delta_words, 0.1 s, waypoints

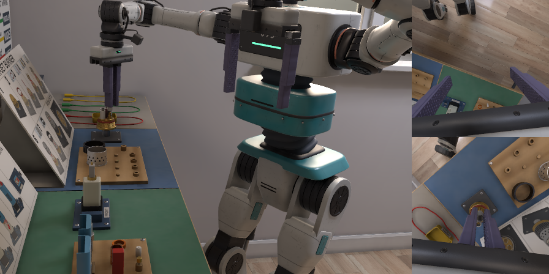R -252 355 1320, 0 100 0, -54 0 -84, 14. L 111 198 882, 0 100 0, 68 0 -73, 128. Base. Camera 1323, 2 32 95, 100 -8 0

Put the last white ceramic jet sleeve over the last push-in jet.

R down 24 cw 1 close 14 L right 0 B500500500
